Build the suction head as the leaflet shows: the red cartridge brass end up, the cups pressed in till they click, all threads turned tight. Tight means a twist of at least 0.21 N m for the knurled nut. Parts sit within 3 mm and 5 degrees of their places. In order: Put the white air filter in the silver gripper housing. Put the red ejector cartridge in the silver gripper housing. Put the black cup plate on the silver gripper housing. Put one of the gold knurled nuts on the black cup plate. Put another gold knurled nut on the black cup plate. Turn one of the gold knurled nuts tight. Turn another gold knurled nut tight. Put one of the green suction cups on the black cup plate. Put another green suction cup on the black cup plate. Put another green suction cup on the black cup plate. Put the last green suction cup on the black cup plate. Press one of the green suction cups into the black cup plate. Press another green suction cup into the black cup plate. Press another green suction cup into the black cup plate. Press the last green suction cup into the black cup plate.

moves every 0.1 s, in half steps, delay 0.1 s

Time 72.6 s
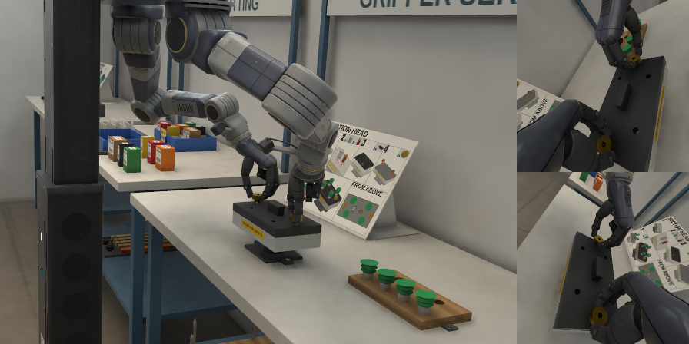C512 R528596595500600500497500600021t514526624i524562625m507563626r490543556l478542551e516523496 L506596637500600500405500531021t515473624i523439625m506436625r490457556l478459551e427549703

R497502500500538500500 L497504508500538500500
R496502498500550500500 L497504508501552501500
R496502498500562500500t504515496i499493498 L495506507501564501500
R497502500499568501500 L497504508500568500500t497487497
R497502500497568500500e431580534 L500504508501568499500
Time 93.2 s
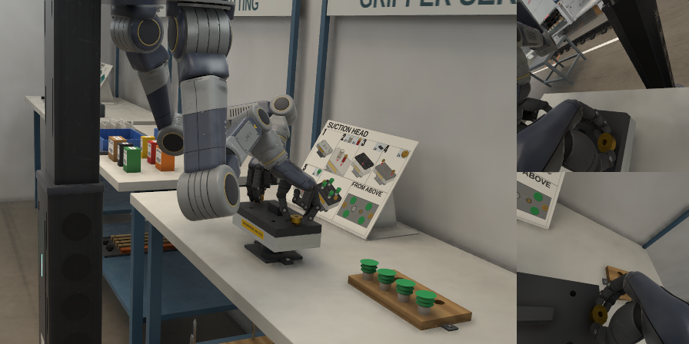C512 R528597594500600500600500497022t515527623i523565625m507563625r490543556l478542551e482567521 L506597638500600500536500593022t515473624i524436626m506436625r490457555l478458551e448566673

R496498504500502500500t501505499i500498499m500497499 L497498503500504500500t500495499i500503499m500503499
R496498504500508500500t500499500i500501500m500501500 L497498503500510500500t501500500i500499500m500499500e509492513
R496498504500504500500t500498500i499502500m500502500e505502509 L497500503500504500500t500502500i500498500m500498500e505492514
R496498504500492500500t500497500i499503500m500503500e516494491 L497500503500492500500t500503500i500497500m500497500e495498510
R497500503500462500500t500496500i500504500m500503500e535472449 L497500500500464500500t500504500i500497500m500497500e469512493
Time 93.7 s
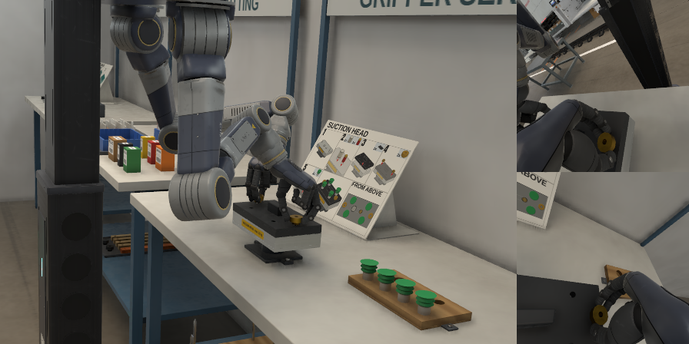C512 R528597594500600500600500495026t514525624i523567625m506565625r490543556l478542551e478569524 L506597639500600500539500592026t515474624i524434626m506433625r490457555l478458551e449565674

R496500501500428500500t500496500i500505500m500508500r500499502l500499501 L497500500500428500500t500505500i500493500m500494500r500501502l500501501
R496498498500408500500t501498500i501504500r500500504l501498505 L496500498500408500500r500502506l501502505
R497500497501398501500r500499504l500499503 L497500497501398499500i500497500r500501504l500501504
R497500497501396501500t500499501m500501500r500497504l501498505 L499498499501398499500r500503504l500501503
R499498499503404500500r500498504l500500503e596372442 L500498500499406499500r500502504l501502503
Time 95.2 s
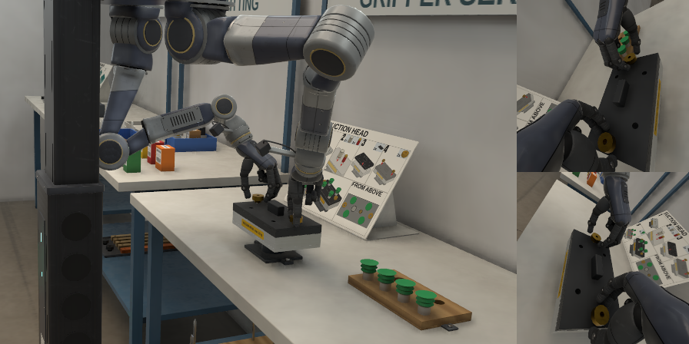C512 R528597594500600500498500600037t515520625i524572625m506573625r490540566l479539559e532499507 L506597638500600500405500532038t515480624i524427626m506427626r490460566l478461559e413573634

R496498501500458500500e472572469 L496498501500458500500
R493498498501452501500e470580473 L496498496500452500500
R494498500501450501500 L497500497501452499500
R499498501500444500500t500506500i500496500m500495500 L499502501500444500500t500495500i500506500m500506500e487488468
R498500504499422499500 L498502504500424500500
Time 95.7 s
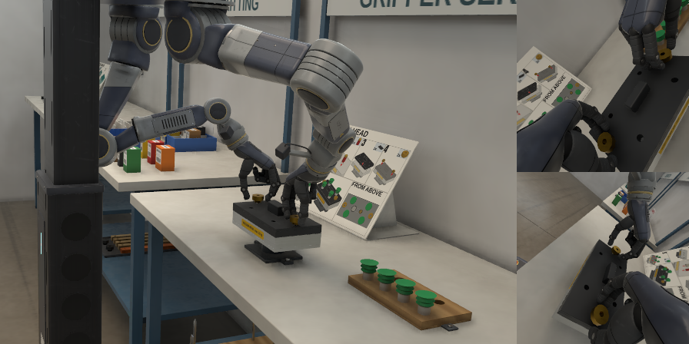C512 R527597594500600500457500590037t515521625i524572625m506573625r490540566l479539559e527512503 L506597638500600500400500491038t515480624i524428626m506427626r490460566l478461559e407570627

R498500504500404500500t500506500i500496501m500495500 L497500503500404500500t500495500i500507500m500506500e512486451
R499500501500396500500t500505500i500496501m500495500 L497500500500396500500t500495500i500507500m500506500
R497498500500402500500t500501500i500495500m500495500e547498587 L499498501501402499500t500496500i500502500m500506500e549488450
R496498501500442500500i500493500m500495500 L497496503501442499500t500495500i499501499m500501499
R496498501499482499500t500503499i500497499m500499499 L496498504501482499500t501496499i499505499m500502499e513500496
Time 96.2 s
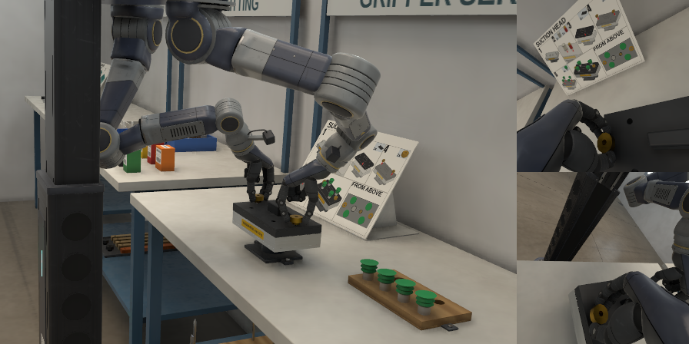C512 R528597595499600501404499527024t515526625i524566626m506565626r490540566l479539559e538517521 L506597638500600500442500419024t514474625i524435626m506435626r490460566l478461559e413566614

Rt500509498i499495499m500498499r500500499 Lt503489497i499507498m500504498r500500497l501500498
Rt501515496i499494498m500496498r500500497l500500498 Lt503489497i499508498m500505498
R497500500500510500500t502518495i499493498m500494498 L497500500500510500500i499507498r500500497l501499497
R497500500500550500500i499492498r500500497l501500497e478502455 L497502500499550501500r500500497
R497500500499590499500r500500497 L496500498499590501500r500500497l501500498e459520573
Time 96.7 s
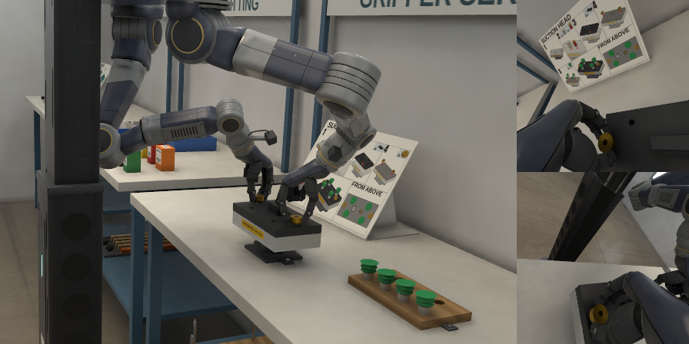C512 R528597595500600500405500532021t514528624i524564626m506564625r490540563l479539557e539517523 L506597639500600500438500422022t515473624i524436626m506437625r490460563l479460557e414567614

R496500501499602499500r500500497l501501498 L496498498500602500500t501488497r500500497l500500498
R497500500500598500500i498492497r500500497l500500498e451488426 L497500500500598500500t501487497i498509498m500504499r500500497l500500498
R497498500503582500500 L497498500500582500500t501486496i498510497m499505498l500500498
R497500500501564499500t504516496r500501497l500500498e483470472 L497498500499566499500r500499497l500499498
R497500500500556500500 L497498500499556499500l500499498
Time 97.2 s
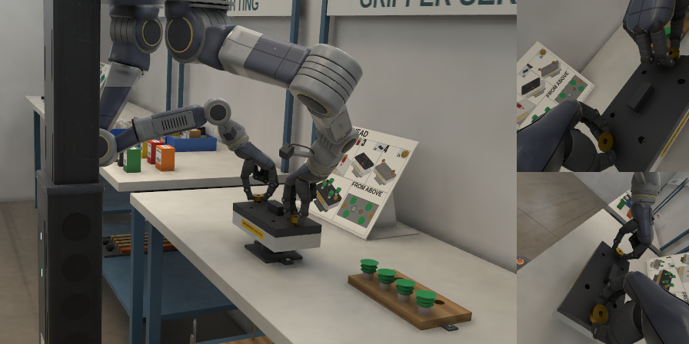C512 R528597594500600500462500593021t514528624i524564625m506564625r490540560l479539554e527514504 L506597639500600501400500496021t515472624i524435626m506436625r490460559l479460553e407570628

R496500501500554500500e499466490 L497498500500554500500t501491498i499508498m500503499l500499498
R494500500500552500500r500501498l500501498e481506482 L496498501500552500500r500499499
R493498501500550500500e452556465 L496498501500552500500l500499499
R493500501500552500500 L497498500500550500500r500499499
R496500501500552500500t505516496r499502499l500501499 L496498501500550500500t501489497i498509498r500499499
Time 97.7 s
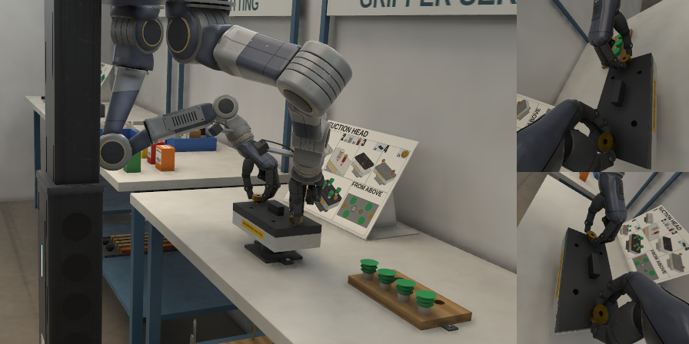C512 R528597594500600500506500600021t514528624i524564625m506564625r490541557l478541552e522513498 L506597639500600501409500541022t515472624i524435626m506436625r490458557l478458551e413573636

R494500503499562501500 L496498501500560500500
R494500503499578501500 L496500501499576501500
R494500503499590499500 L496500501499588501500t500490497i499508497r499499500
R496500504497598500500e412616567 L496498501500598500500
R497500503499602501500e478580577 L496498501500602500500t501488497i499509497
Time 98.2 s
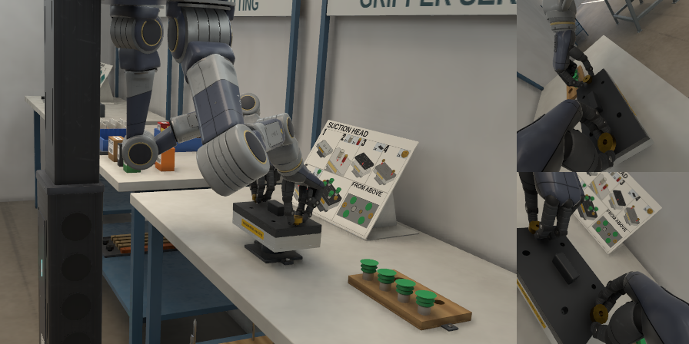C512 R528597594500600500574500568021t514528624i524565625m506564625r490543556l478542551e492547498 L506597638500600500462500593022t514473624i524436626m506436625r490457556l478458551e427575654

R497500503500606500500e513568591 L497500503501604501500t502486497m500505499
R497498503500600500500 L497498503501596501500i499510497
R497498503497560500500e461556579 L497498503499558501500m500505498
R496500504497520500500e459528541 Lt502486496
Re462516521
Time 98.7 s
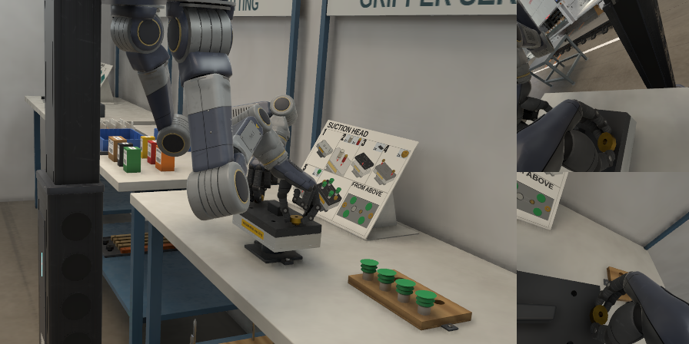C512 R528597594500600501600500498021t514527625i523564625m506563625r490543556l478542551e486566519 L506597638500600500537500593021t514472624i524436626m506436625r489457556l478458551e448567672

Re464514517
Rt505514496i499494498e467512517 Lt502488497i498509498
R497498503499504501500t502506499i500497500m500498500 L496498501501504499500t501495499i499504499m500502499e504494513
R497498503500508500500t500499500i500501500m500501500 L496498501501508499500t500501500i500499500m500499500e508490517
R496500504500502500500t500498500i500502500m500502500e508500503 L497500503500502500500t500502500i500498500m500498500e504494513
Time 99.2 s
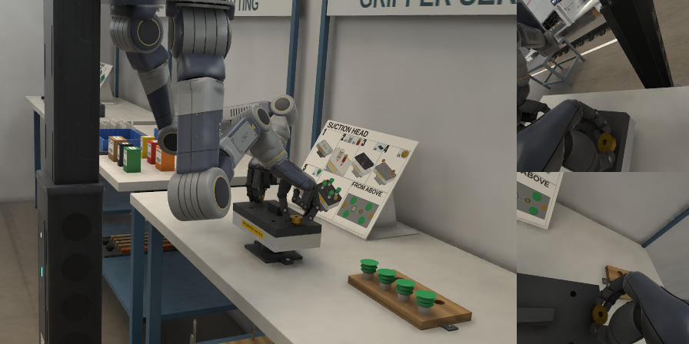C512 R528597594500600501600500495022t514526625i524564626m506564625r490543556l478542551e478569523 L506597638501600500539500592022t513473624i524435626m506436625r489457556l478458551e448566673

R494500503499492501500t501498500i500503500m500503500e519494488 L497500503500490500500t500503500i500497500m500497500e493500507
R496500501499460501500t501497500i500504500m500504500e538470446 L496500501501458501500t500504500i500497500m500496500e465516489
R497500500500426500500t501495500i500506500m500507500r500498504l500499503 L496500498500424500500t501505500i500493499m500493500r500502503l500502503
R497500497500406500500i500505500m500507500r500499504 L497500497501406499500i500495499m501494500r500501503l500501503
R496500496500396500500t501498500m500504500r500498507l501498506 L497500497501398499500m501497500r500502506l501502505
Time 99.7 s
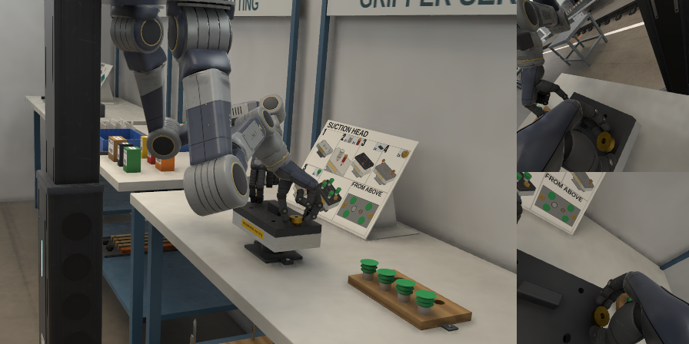C512 R528597595500600500594500533034t514521625i524570625m506571625r490542558l478541552e485562512 L506597639500600500501500600035t514478624i524429625m506428625r490458558l478459552e441569671

R496500496500396500500l501499503 L499498499500398500500t501501500r500500504l501500503
R499500499501404501500i500501500r500500503l500500503e594372446 L500498500500406500500r500500502l500500503
R500498500503416500500r500500502l500500502 L500500503501416499500r500500502l500500502
R501496501503440500500r500500502 L499500501501440499500
R500498500500462500500l501500502 L497498500501462499500r500500502l501500501
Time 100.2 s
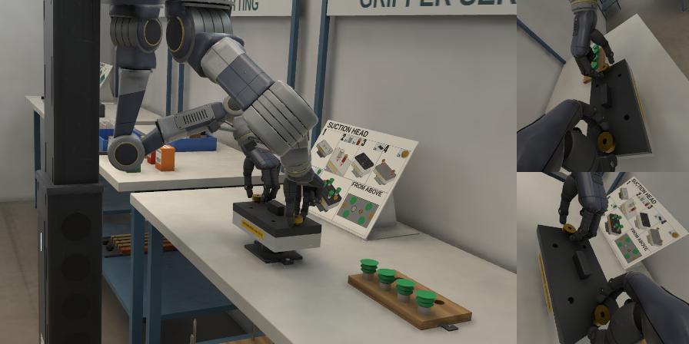C512 R527597594500600500534500594038t515520625i524573626m506573625r490541564l478540558e510529494 L506597639500600500423500564038t515479624i524427625m507427625r490459563l478460557e420575645

R500500500500472500500r500500502 L497500500501472499500r500500502l501500501
R497500500501474499500l501500501 L497500500500474500500
R497500500500474500500 L497500500500474500500l500501501
R496500501501472501500 L497498500500476500500r500501501
R503500500500474500500e547428552 L497498500500474500500l500501501e493496493
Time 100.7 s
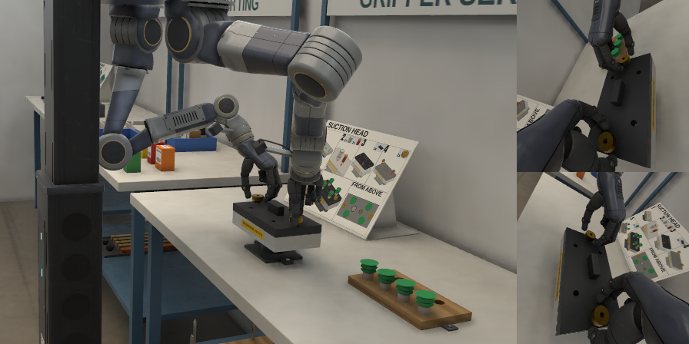C512 R527597595500600500507500600038t515520625i524573626m506573625r490541566l479539559e526508501 L506597639500600500408500540038t515479624i524427625m507427625r490459565l478461559e414573636

R504500499499474499500e501504501 L497500500501472499500e481494477
R496498501500464500500e473560470 L497500500500464497500
R492496500501454501500e471576477 L496498498499454499500
R494498500500448500500 L496500498500450500500
R499498501501448499500t500503500i500498500m500498500 L499500501501450501500t500498500i500501500m500502500
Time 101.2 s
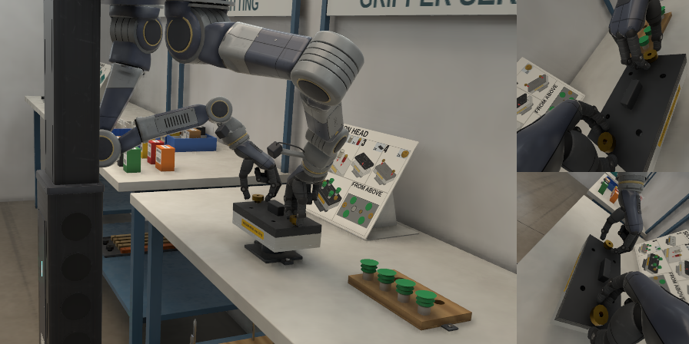C512 R527597594500600500472500596038t515520625i524573626m506573625r490541566l479539559e527509503 L506597638500600500400500506038t515479624i524427625m507427625r490460566l478461560e409571629

R500498503500434500500t500507500i500495500m500495500 L500502503501434501500t500495500i500504500m500505500
R497500503500412500500i500495500m500495500e540522558 L497502503500412500500m500505500e501486453
R497500503500398500500t500506500i500494500m500495500 L496500501501400499500t500496500i500504500m500505500
R497498500500394500500t500501500i500494500m500495500e555502593 L497498500501394499500t500496500i500504500m500505500e542484440
R497498500500420500500i500494500m500495500 L499496501501420499500t500496500i500504500m500505500e546492464
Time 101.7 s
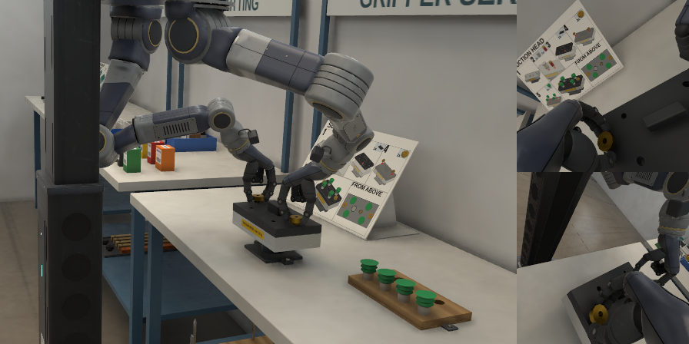C512 R528597595499600501412499548026t516526625i524567626m506567625r490541566l479539559e534517514 L506597638499600500425500434027t515474624i524431625m507433625r490460566l478461560e409568618

R499500501499464499500t499500499i500499500m500494500 L499496501501464499500t500496500i500504500m500501500
Rt499504499i500498499m500499499 Lt500500499i500504500
R497500500t500511497i499495498m500498498r500500499l500500499 L496500501t501498499i499500500m500502499
Rt500514497i499493498m500496498r500500497l500500497 Lt501493498i499502499m499505498r500500499l501500499
R497500500500530500500 L496502501499530501500t501490498i499504499m499506498r500500497l501500497
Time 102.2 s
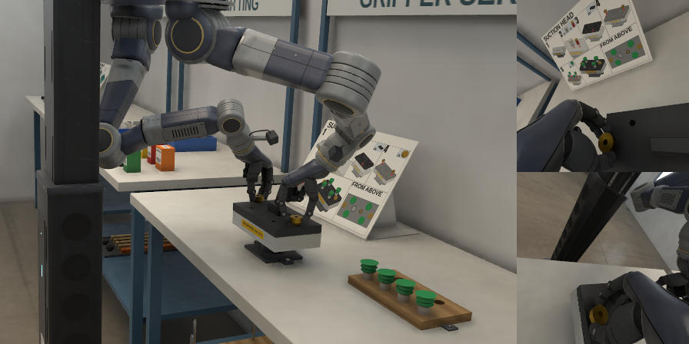C512 R528597595500600500403500524023t516526624i524564625m506564625r490541566l479539559e539516524 L506597638500600501444501417025t514474624i524434625m507435625r490460566l478461559e414566613

R497498500500574500500r500500497l501500497e465502432 L496502501499574501500t501491499m500504499
R496498501500598500500m500495498r500500497l501501498 L497500500500598500500t500490498m500504499r500500497l501500497
R497500503500600500500t502512497m500494497l501501498e450492421 L497500500500602500500t500490498i499506499r500500497l501499497
R499500501500590500500t503514496i499493498m500493497r500500497l500500498 L497500500500590500500t500488497i499507498m500506498
R499498501500572500500t504516496l500500498 L499500501500572500500t499487497i499508498m500507498r500500497l500500498
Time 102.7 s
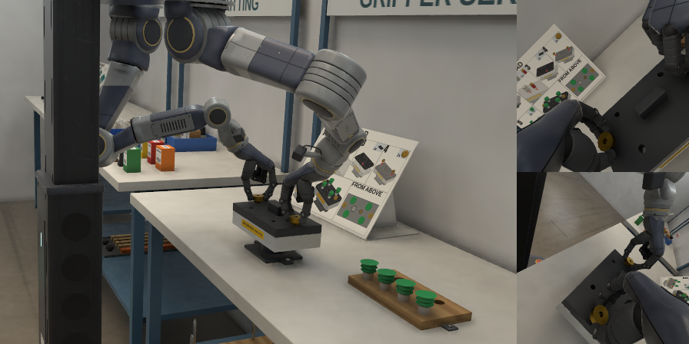C512 R528597594500600500445500583022t514527624i524563625m507565625r490541561l479540555e530516508 L506597638500600500403500477022t515471624i524434626m506435625r490460561l479461555e407570626

R499500501500560500500m499493498r500501497l500500498e490464477 L499500501500560500500i499509497m500508497r500499497l500500498
R499500501499556499500i498493498r500501497l500501498e499460487 L497498500499556499500t500486496
R497498500500554500500e487490485 L497498500499556499500t500486496i499508498r500499498l500499498
R494500500501554501500r500501498l500501499e459540470 L496498501500554500500m500507498r500499498
R496500501500554500500 L496498501500554500500
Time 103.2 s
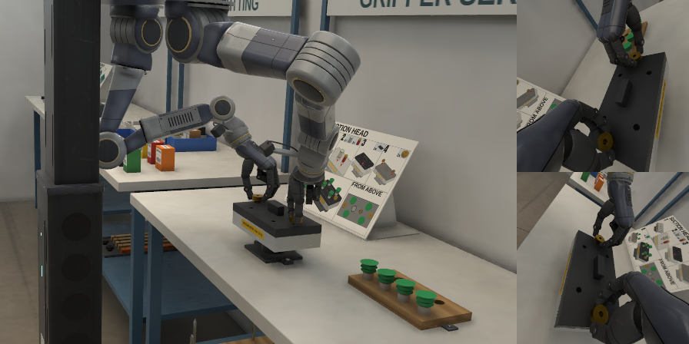C512 R528597594499600500498500600021t515527624i524564625m506564625r490541557l478541552e526510501 L506597639500600500406500533022t515472624i524434625m506436625r490459558l479460552e411573634

R496498501499554499500 L497498500500552500500
R496500501499560499500 L497500500500560500500m500507497r500499499l500499499
R496502501500576500500 L496500501499576501500
R496500501499588501500 L496500501499586501500
R499500501497596500500e402622565 L497500500500594500500
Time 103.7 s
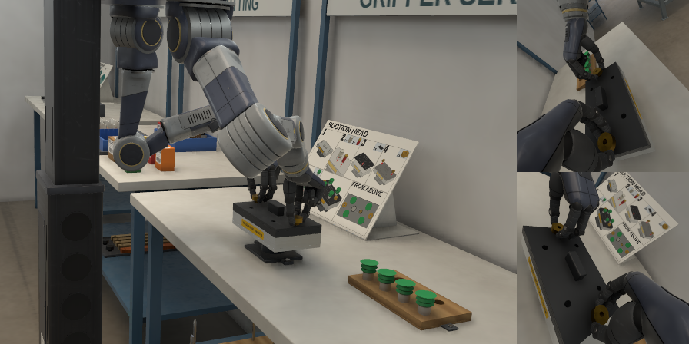C512 R527597594500600501557499582021t515528624i524563625m506565625r490542556l478542551e500538494 L506597638500600500443500582022t514471624i524435625m506436625r490458556l478459551e423575648

R499500501497602500500e463588575 L496500501500600500500
R499500501499606501500e510568588 L496500501499604501500e588466587
R499500501499604501500 L499500501499602501500
R496500501497568500500e465560586 L499498501500566500500
R494500500497526500500e463530542 L496498501500522500500
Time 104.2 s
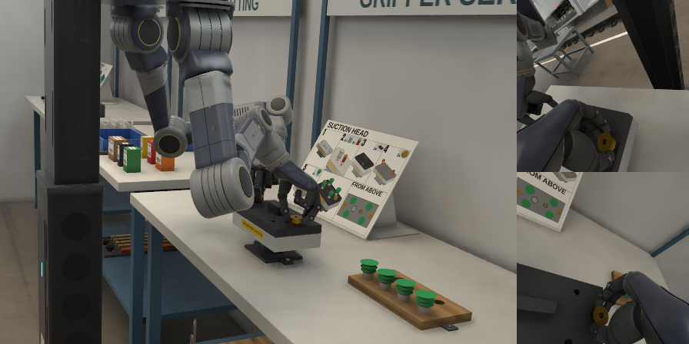C512 R528597595500600501600500503021t514527625i523562625m506564625r490542556l478542551e488563516 L506597638500600500532500595021t514471624i525435625m506435625r490458556l478459551e445568671

Rt505517495r499501499e465516521
Re464514517
Rt504516496m500495498e465510515 Lt502487497i498507498r499499500
R496498501500502500500t501507498i500497499m500497499 L497498500500502500500t501494499i499503499m500503499
R496498501500508500500t499499500i500499500m500499500r501500500 L497498500501508499500t500501500i501500500m500499500r500501500e508494512
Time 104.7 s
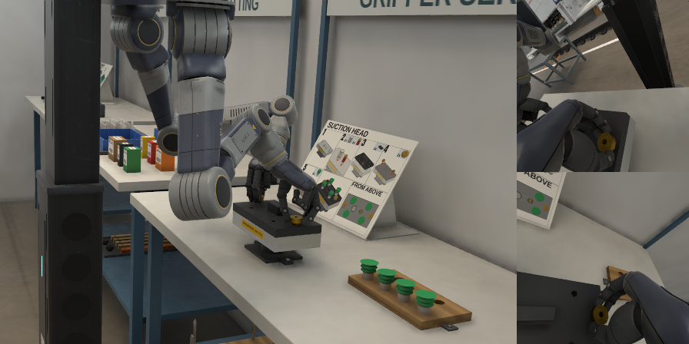C512 R528597594500600501600500497021t516527625i524563625m506564625r489543556l478542551e478568523 L506597638500600500537500593022t513472624i524435625m506435625r490457556l478459551e448566673

Rt499498500i500501500m500501500 L497500503501504499500t500501500i501498500m500498500r501501500e505494514
R496500501500496500500t500497500i499502500m500502500e513496494 L497500503500492500500t500502500i500497500m500497500e494498508
R496500501500466500500t500496500i500504500m500504500e538472452 L496500501500466500500t500504500i499496500m500497500e471512494
R497500500500432500500t500494500i500508500m500507500r500498502l500499502 L496500498500432500500t500506500i499494500m500494500r500501502l500501502
R497498497500410500500t500496500m500506500r499499504l501498503 L497498497499408499500t501505500i499496500m500494500r499501504l501502505
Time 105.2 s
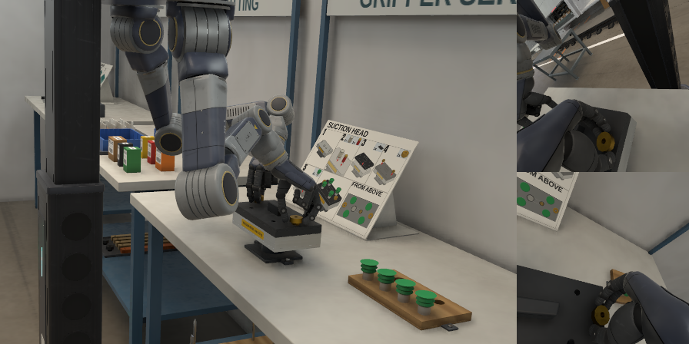C512 R528597595500600500599500513030t515523625i524567625m506568626r491543556l478542551e481567519 L506597639500600500522500597030t513475624i524430626m506431626r491458556l478459551e446567674

R497500497500398500500t500499500r500497505l500498505 L497498497500398497500m500497500l500501504
R497500497500396500500r500499506 L499498499501398499500t501501500r500501506l501501506
R499498499503402500500e596372439 L500500500500404500500
R500498500503412500500r500501503l501500502 L500500503500412500500t501500500r500500504
R501496501503434500500r500500502 L500500503501434499500r500500502l500500502
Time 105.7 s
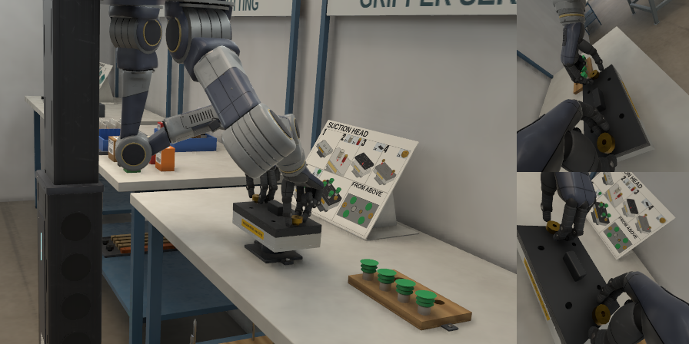C512 R527598594500600499549501587037t515521625i524573626m506573626r490540564l478539557e502539496 L506597638500600500434500575037t514479624i524427626m506427626r490460564l479461558e424575651

R501496501503458500500r500500502l500500502 L499500501501460499500r500500502
R499500501501470499500l500500502 L496498501500472500500
R497500500500472500500 L494498500500472500500
R496498498500472500500 L496500498501472499500
R496498498500472500500 L499500499501474499500
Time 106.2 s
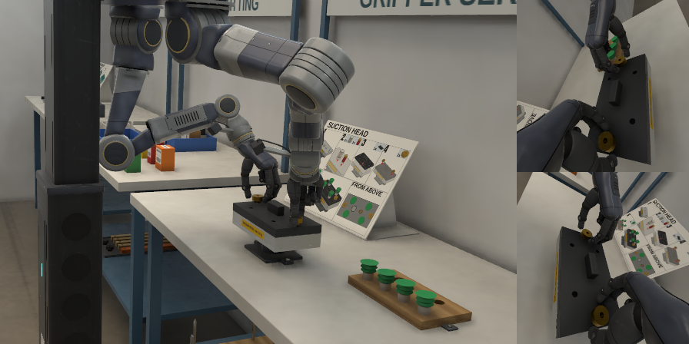C512 R527597595500600500512500599037t515521625i524573626m506573626r490540566l479539560e523512499 L506597639500600500411500545037t515479624i524427626m506427626r490460566l479461560e415574637

R501500499500474500500e546432547 L499500499500474500500
R504500502499472499500e508496509 L499498501500470500500e484492479
R499500501500462500500e480552478 L497500500500462500500
R493498501501452501500e473574476 L496500498500454500500
R494496500501450501500 L496498498501450499500
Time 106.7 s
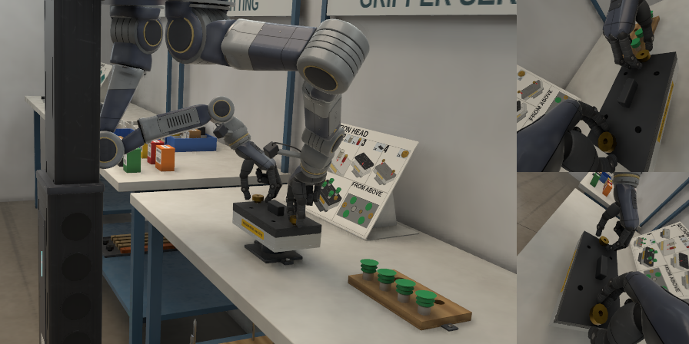C512 R528597595500600500480500598037t515521625i524573626m506573626r490540566l479539560e529505504 L506597639500600500401500515037t515479624i524427626m506427626r490460566l479461560e410572630

R496498501500448500500t500503500i500497500m501497500 L497500500501448499500t500497500i500503500m501503500
R497500503500430500500t500506500i500495500m501494500 L497502503500432500500t500495500i500506500m501506500
R499500501500410500500i500495500e539522557 L497502503499412501500t500495500
R499500501500398500500t500505500i500494500m500494500 L499500501500398500500t500495500i500506500m500506500
R499498501501394499500t500500499i500494500m500494500e554500594 L499498501501394499500t500496500i500501500m500506500e546486444
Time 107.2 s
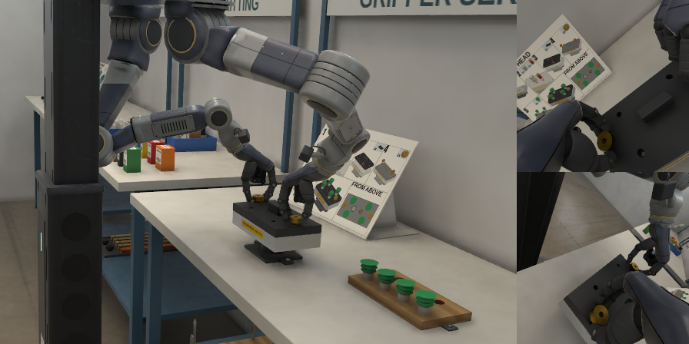C512 R528597594500600500423500563027t515525625i524568626m507568626r490540566l479539560e532516510 L506597638499600499414499449027t515474624i524432626m507432626r490460566l479461560e407568621

R496498501500424500500t500500499i500494500m500494500 L499496501501424499500t500499500m500506500e543492467
R497498500499470499500t500502499i500498499m500499499 L497496503501468499500t501496499i500503499m499503498
R499500499499494499500t500509498i499496498m500498498r500500499l500500499 Lt501490497i499506498m499505497r500500498l500500498
Rt501514497i499494497m499496497r500500497l500500497 Lt502484496i499508498m499506497r500500497l501500497
R497498500499502499500t501515497i499492498m499493498l501500497 L497500500500502500500t501485496r500500497
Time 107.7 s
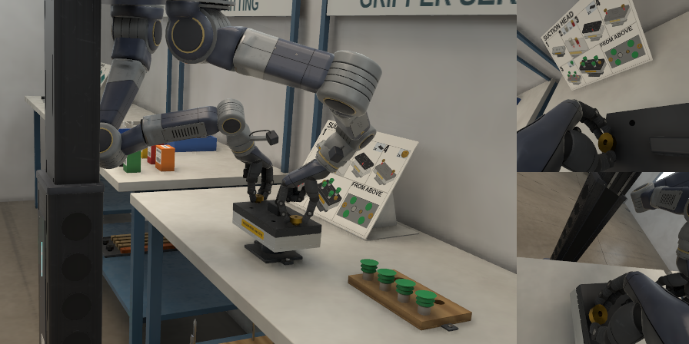C512 R528597595499600501403499524023t515526624i524566626m507564625r490540566l479539559e540516524 L506597638500600500445500417024t515473624i524435625m506435625r490460566l479461559e414566613

R497498500499532499500r500500497 L496500501500532500500t501489497i499506499m500505498r500500497l501499497
R497498500500574500500i499491498m500494498r500500497l501501498e465504432 L496502501499574501500t500491498i499505499r500500497
R496500498500596500500l500500498 L496500501499596501500r500500497l500500498e462516562
R496500498500600500500t504513497r500500497l500500498 L497500500500600500500t499489497i499506498r500500497l500500498
R497498500500592500500l500500498e459480437 L499500501501590499500t499487497i499507498m500506498l500500498
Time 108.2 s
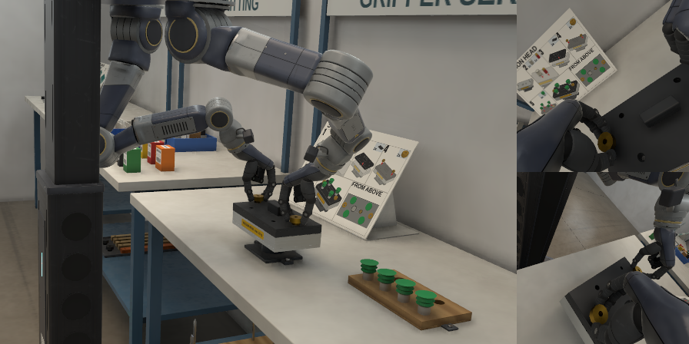C512 R528597595500600500430500572021t513528624i524564625m506563625r491540561l479540555e533516512 L506597638500600500409499459022t516472624i524435625m506435625r490460560l479460555e408569624

R497500500500574500500r500500497l500501498 L499498501500572500500i499508498m500507498r500499497l500499498
R497500500500560500500 L497498503500560500500t499487496l500499498
R497500500500556500500 L497498503499554499500t499489497i499506499m500505498
R494500500500554500500t505513497r499501499l500501498e495476488 L497498500500552500500t499487496i499507498m500506497r499499499l500499499
R493500501500550500500e470526473 L496498501500552500500l500499499
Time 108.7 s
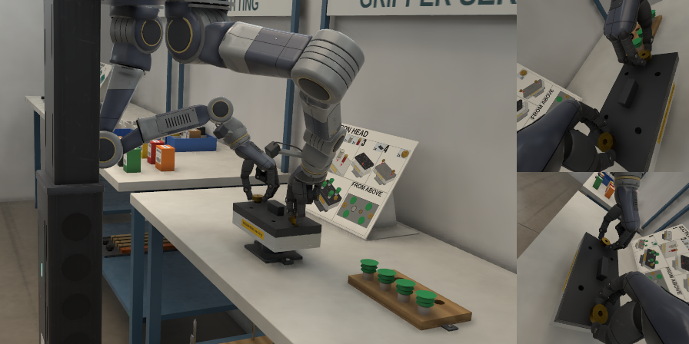C512 R528597594500600499487501599021t514528624i524565625m506563625r491540558l479540553e527509502 L506597638500600500402500522022t516472624i524435626m506435625r491459557l479459552e409572632

R493500501503550500500 L496498501500550500500r499499499
R493498501501550499500t505514496r500501499 L497498500500548500500t498489497m500506498r500498499
R493500501500552500500 L496498501500552500500t498487496
R493500501500568500500 L497498503500566500500
R494500503500584500500t506513497r500502499 L497498503499582501500t499489497i499506498
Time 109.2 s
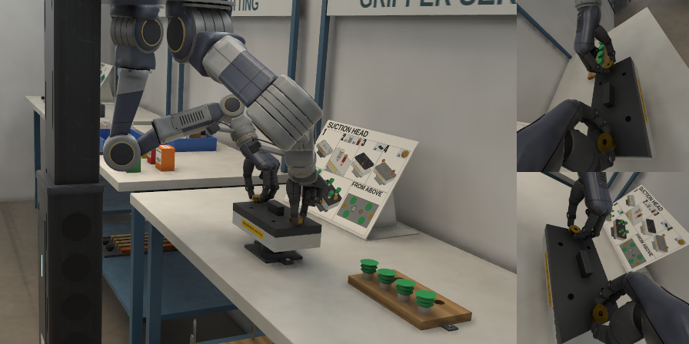C512 R528597594500600500536500593020t514529624i524565625m506563625r490542556l478541551e511527494 L506597638501600501426500567022t514472624i524436625m506435625r490457556l478458551e418574642

R494500503499594501500e381636554 L497498503499592501500t500487497
R496500504499600501500e439602572 L497500503500598500500
R496500504500604500500e499570582 L497500503500604500500i499507498
R497498506499608499500e505572601 L499498501501606501500
R496498504499586499500e476570598 L499498501501582501500
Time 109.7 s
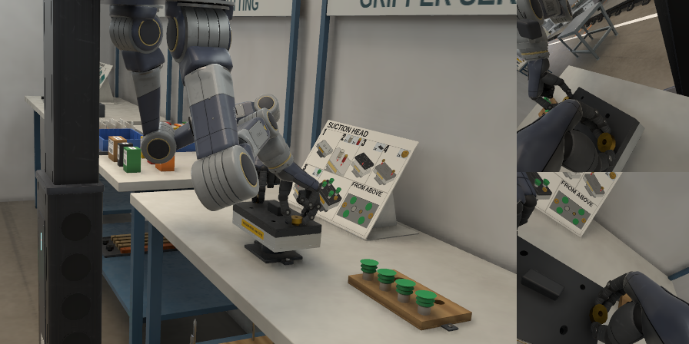C512 R528597594499600500596500526021t515528624i524565625m506563625r490543556l478541551e489557507 L506597638501600500510500600022t514472624i524435625m506435625r490457556l478458551e438571665

R496498504500540500500e458544560 L497498503499538501500
R496498504500510500500e459522529 L496498501
Re462514518
Re465512515 Lt499489497i499506499
R497498506500500500500t504509498i499494499m500497499e472510517 L496498501500502500500t499494498i499503499m500503499e504496510
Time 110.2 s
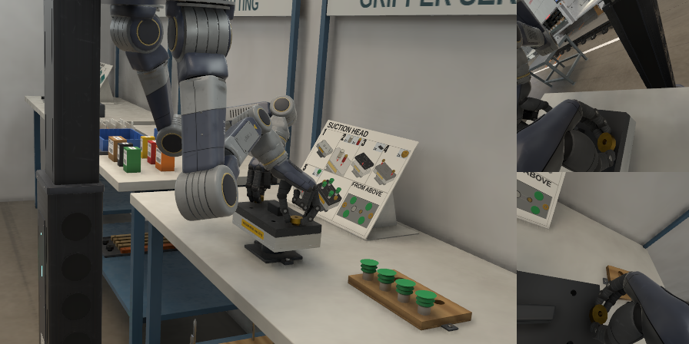C512 R528597594500600500600500498021t515528624i524564625m506563625r490543556l478541551e481568521 L506597638500600500536500593022t515472624i524436625m506435625r490457556l478458551e447567671

R497498506500506500500t501502500i500499500m500499500 L496498501501508499500t500499500i500501500m500501500e506492516
R496498504501508499500t500499500i500501500m500501500 L499498501501508499500t501501500i500499500m500499500e509492516
R496500504501500499500t500498500i500503500m500502500e511498498 L499500501500500500500t501502500i500497500m500497500e502496511
R496500504500480500500t501497500i500503500m500503500e530484470 L497500503500480500500t500503500i500496500m500496500e484504501
R497500503500444500500t501495500i500505500m500506500r500499501l500500501 L497500500500446500500t500505500i500495500m500495500r500501501l500500501
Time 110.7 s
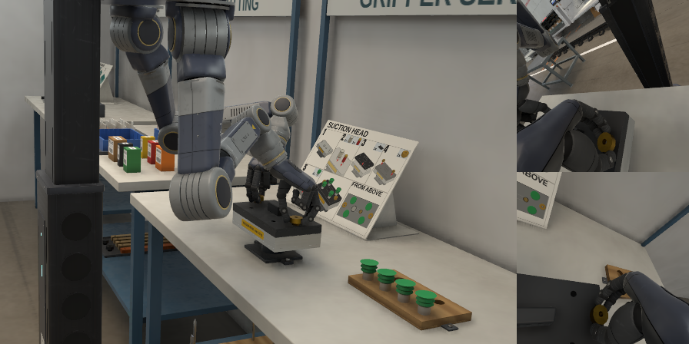C512 R528597594500600500600500497026t514525625i524567626m506565626r490543556l478541551e478569523 L506597639500600500537500593027t515474624i524433625m506432626r490457556l478458551e448566674

R499498501500416500500i500506500m500508500r500498504l500499503 L497500497500416500500t500505500i500495500m500495500r500502504l500502504
R497498497500402500500 L496498498500402500500l500501503
R494500497501394499500m500503500r500499506l501498505 L496498498499396499500m500499500r500501506l501502505
R496498498503400500500l500500504 L499498499500402497500l500500503
R500498500503408500500i499500500r500500504l500500503e607364459 L500500500501410499500r500501504l500500503
